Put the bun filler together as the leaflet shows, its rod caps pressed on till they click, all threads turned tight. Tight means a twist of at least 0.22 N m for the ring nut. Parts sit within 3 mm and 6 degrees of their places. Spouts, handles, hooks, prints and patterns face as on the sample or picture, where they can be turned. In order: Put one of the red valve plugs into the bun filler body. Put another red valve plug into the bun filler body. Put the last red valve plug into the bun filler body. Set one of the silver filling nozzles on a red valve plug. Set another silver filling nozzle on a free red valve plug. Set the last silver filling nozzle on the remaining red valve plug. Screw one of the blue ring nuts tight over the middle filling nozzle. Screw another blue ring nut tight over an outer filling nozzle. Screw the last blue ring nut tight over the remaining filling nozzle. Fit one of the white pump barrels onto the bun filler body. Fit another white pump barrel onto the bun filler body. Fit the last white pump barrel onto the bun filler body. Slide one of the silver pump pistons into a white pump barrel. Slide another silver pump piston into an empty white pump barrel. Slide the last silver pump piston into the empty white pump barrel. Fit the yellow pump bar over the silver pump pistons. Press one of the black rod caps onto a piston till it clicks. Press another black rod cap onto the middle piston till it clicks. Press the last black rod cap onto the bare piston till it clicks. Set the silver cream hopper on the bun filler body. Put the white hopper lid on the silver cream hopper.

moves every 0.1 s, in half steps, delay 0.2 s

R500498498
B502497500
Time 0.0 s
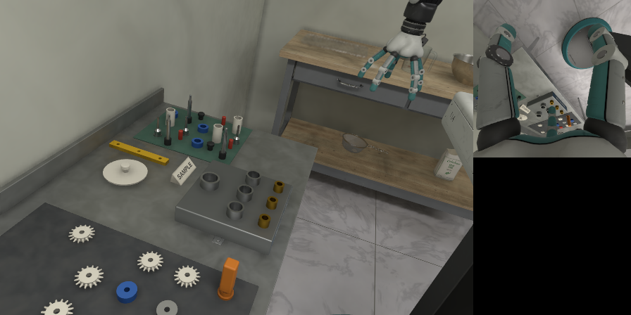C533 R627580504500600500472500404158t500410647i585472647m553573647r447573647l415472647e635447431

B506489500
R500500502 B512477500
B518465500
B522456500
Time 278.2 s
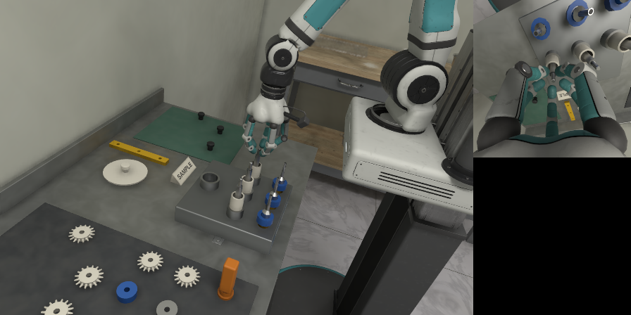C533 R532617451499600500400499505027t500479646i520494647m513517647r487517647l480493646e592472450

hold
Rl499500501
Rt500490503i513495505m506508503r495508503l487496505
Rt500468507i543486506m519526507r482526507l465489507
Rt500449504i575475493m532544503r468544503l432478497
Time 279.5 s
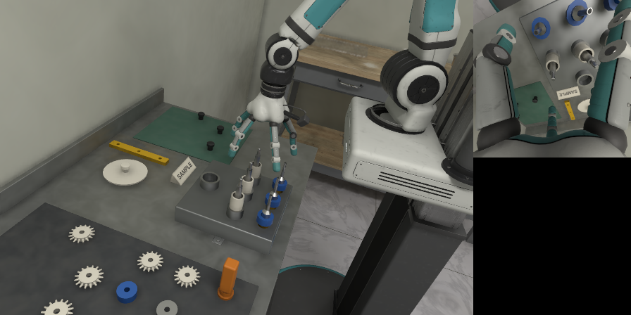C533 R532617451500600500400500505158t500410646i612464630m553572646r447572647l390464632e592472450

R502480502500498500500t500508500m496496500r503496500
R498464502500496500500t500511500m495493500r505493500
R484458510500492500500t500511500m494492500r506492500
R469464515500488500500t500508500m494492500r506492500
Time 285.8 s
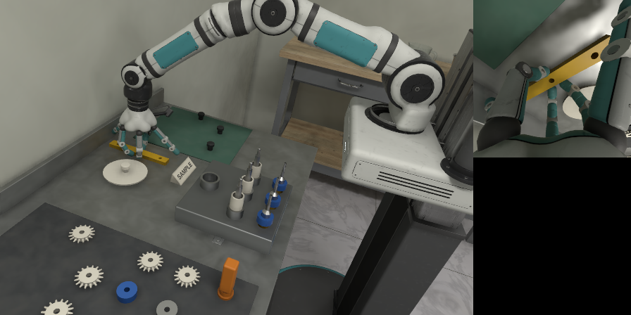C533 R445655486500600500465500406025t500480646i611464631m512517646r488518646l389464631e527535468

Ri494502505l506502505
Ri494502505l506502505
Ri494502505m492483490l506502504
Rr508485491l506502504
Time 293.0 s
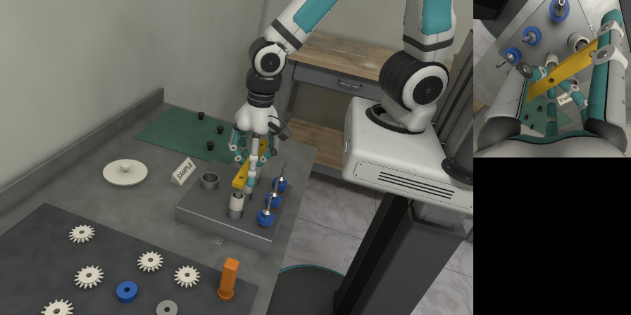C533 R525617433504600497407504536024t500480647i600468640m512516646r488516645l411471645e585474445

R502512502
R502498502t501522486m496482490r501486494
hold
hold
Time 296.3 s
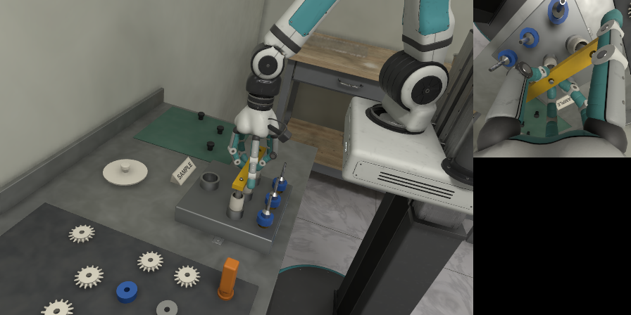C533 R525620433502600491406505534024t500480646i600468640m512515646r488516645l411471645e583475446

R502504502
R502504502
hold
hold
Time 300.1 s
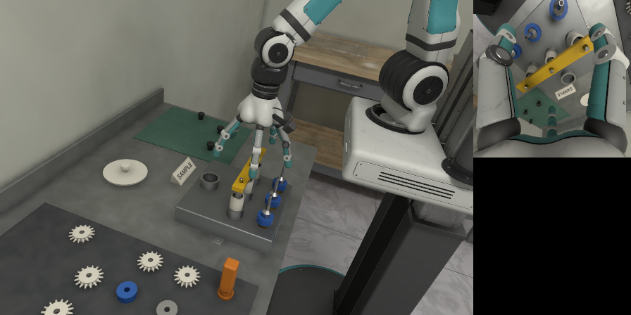C533 R525610434500600499406500535158t500412647i585472647m552572647r447572647l415472646e593472446

R482498555t500508500i490503500m494491500r506492500l510503500
R478510566502500500500t500506500i490503500m494491500r506492500l510503500
R476512567t500505500i490503500m494492500r506492500l510503500
R478514566t500504500i490503500m494491500r507491500l510503500
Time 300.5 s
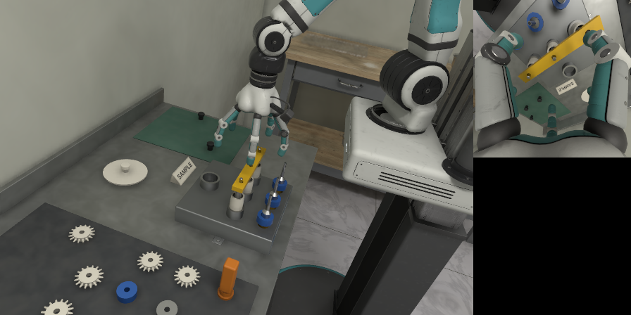C533 R522607442500600498406500535139t500424647i575476647m546563647r454564647l425476647e592472448

R480514566t500505500i490503500m493491500r507491500l511504500
R480512566t500506500i489504500m493491500r507491500l511504500
R480512566t500507500i489504500m493491500r507491500l511504500
R480512566t500507500i489504500m493491500r507491500l511503500
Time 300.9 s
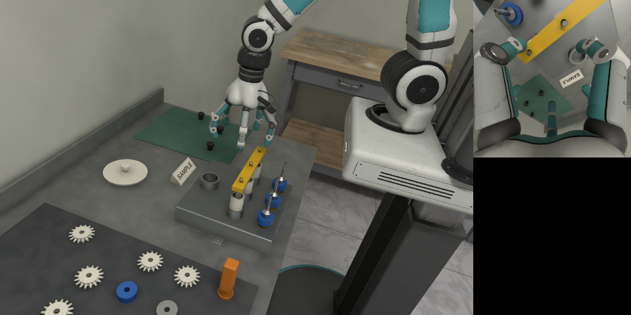C533 R517611456500600499406500535117t500430647i562480647m538552647r462553647l438480647e585474452

R480512566t500508500i489503500m493490500r507491500l511503500
R478512566t500509500i489503500m493490500r507490500l511503500
R478512566502498502500t500509500i489503500m493490500r507490500l511504500
R480512566t500509500i489504500m493490500r507490500l511504500
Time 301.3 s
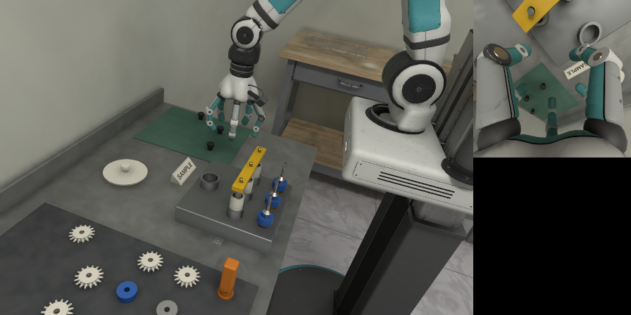C533 R512614470500600499406500535093t500440647i549484647m530541647r470542647l451484647e578476457

R479512564t500509500i489504500m493490500r507490500l511504500
R479512564t500510500i489504500m493491500r507491500l511504500
R480512566t500511500i488504500m493491500r507491500l512504500
R481516564t500511500i494502500m497495500r503495500l506502500
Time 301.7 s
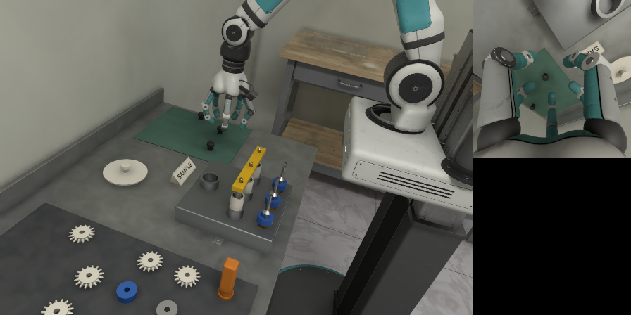C533 R506617484500600499406500534066t500451647i537488647m522530647r478531647l464488647e572480463

R481524562t500511500i494502500m497496500r503495500l506502500
R484534555502500500500t500511500
R486544548t500503499i496501499m497496499r503496499l504501499
R489554533t500509496i487504494m492489494r508489494l513504494
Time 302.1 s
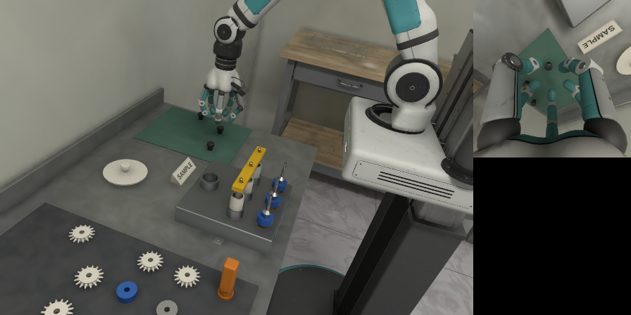C533 R501623499500600500406500534044t500467647i527491647m516523647r483523647l473491647e565486470

R495560522t500503500i500500499m500500499r500500499l500500499
R500554508t500504499i496501498m498497498r502497498l504501498
R500540502t500509497i489504495m494491495r507491495l511503495
R502520500t500500501i504499502m503504502r498503502l496499502
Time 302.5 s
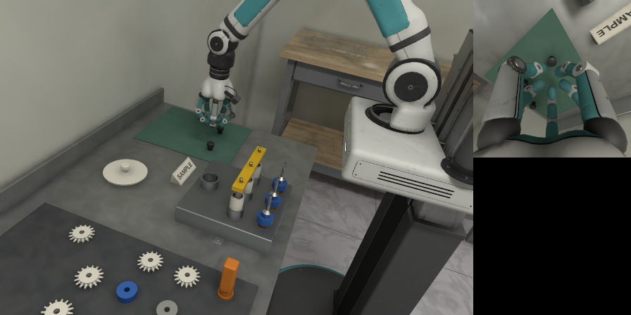C533 R500634504500600500406500534032t500472646i521493644m513518644r487518644l479493644e557493476

Rt500502500i499501500m499499500r501499500l501501500
Rt500496502i510497504m506508504r494508504l490497504
Rt500498501
R502500500
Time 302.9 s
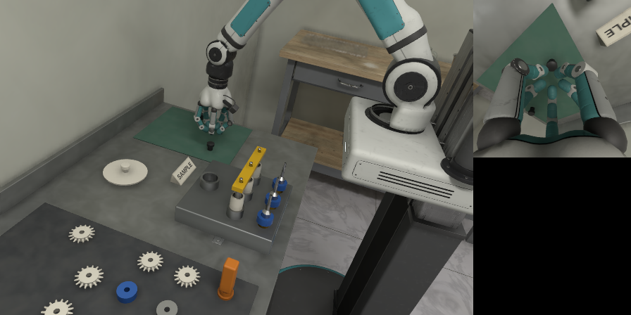C533 R499638504500600500406500534028t500475645i520494645m512517644r488517645l480494644e556495477

hold
R502508502
R502524502
R502540500
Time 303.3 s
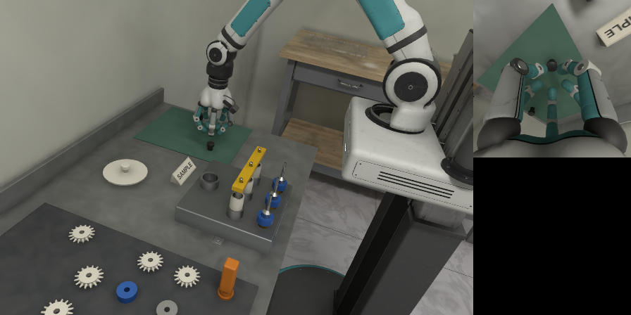C533 R499638504500600500406500534037t500473646i525492646m515521646r485521646l475492646e555495477

R502550500
R502546500
R502534502
R502518502
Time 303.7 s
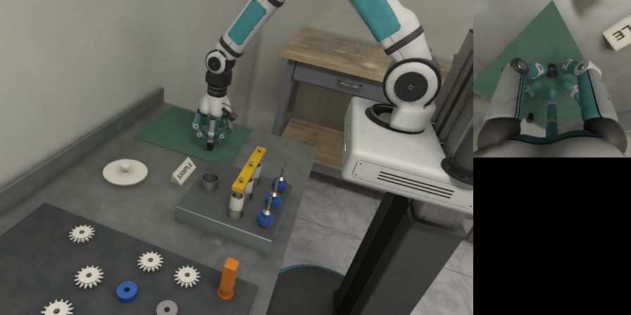C533 R499648504500600500406500534037t500473646i525492646m516521646r485521646l475492646e550501479

R502506500
R502500500
hold
Rt500503500i497501500m498498500r502498500l503501500
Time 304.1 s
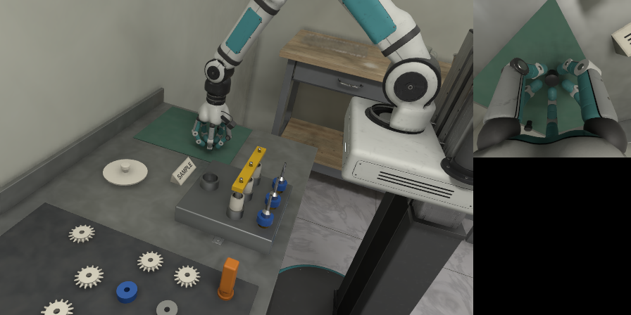C533 R499651504500600500406500534037t500473646i526492646m516521646r485521646l475492646e549503480

Rt500504500i496501500m497497500r502496500l504501500
Rt500504500i496501500r503496500l504501500
Rt500504500i495501500m498496500r503496500l504501500
Rt500504500i496501500m498496500r503496500l504501500
Rt500504500i495501500m498496500r503496500l504501500
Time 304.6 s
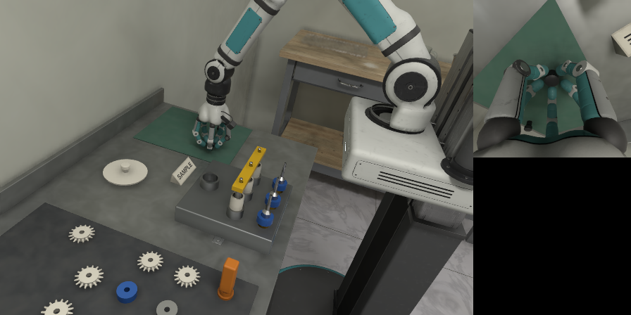C533 R499651504500600500406500534029t500477646i522493646m513519646r487518646l478493646e549503480

Rt500504500i495502500m497496500r503496500l505502500
Rt500499500i499500500m500501500r500500499l505502500
Rt500515492i480507488m487483488r513482487l520507488
Rt500529479i463512467m477468468r523468467l537512468
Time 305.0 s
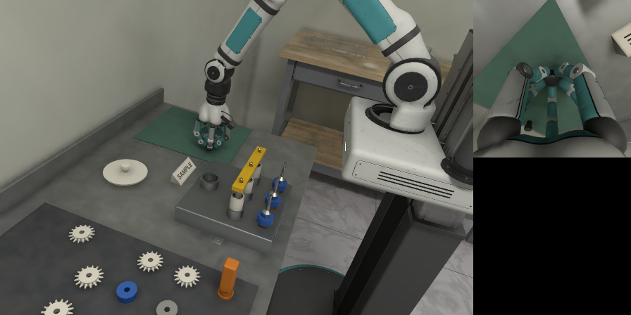C533 R499651504500600500406500534023t500480647i519494648m512516647r489516647l482494648e549502480

Rt500537469i454515449m471461450r528461450l545515449
Rr528462451l544514451
Rt500534471i455515452m472462452r527462453l543513453
hold
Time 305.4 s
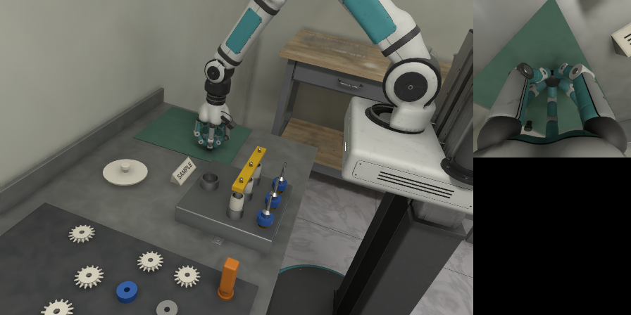C533 R499651504500600500406500534018t500484645i517494645m510515646r490514645l484495645e549503480

hold
R502480498
R504462489
R510454461m473461451
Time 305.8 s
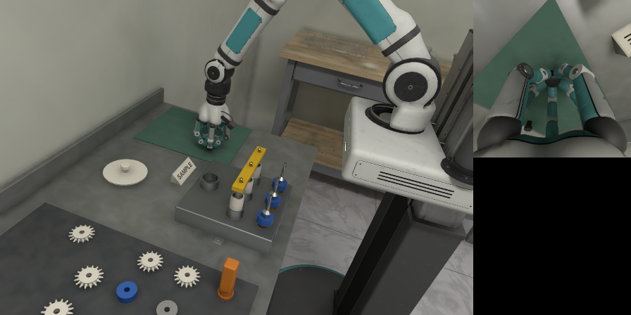C533 R499648504500600500406500534018t500484645i517495645m510515646r490514645l484495645e550502479

R518454433
R522454413
R521454409
R520454407
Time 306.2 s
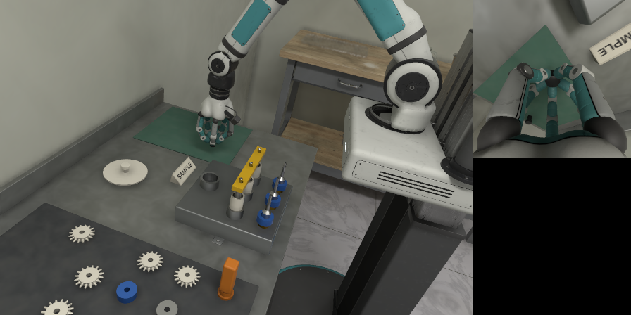C533 R503639489500600501406500534018t500484645i517495645m510515646r490514645l484495645e556493471

R522454407
R522456407
R523456409498502500500
R523454409
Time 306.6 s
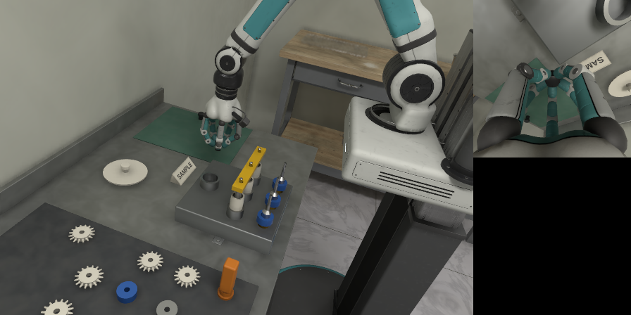C533 R507630471500600501406500534018t500484645i517495645m510515646r490514645l484495645e564484459

R523454409
R523456409
R523456409
R520454407
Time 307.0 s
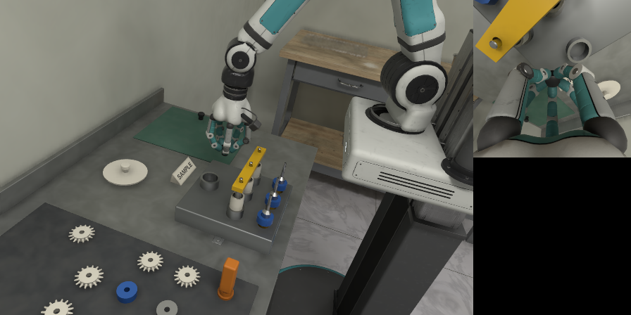C533 R512620448499600501406499535018t500484645i517495645m510515646r490514645l484495645e574478450

R522454407t500533473i456516452
R523454409
R521456411498502498500
R519460420
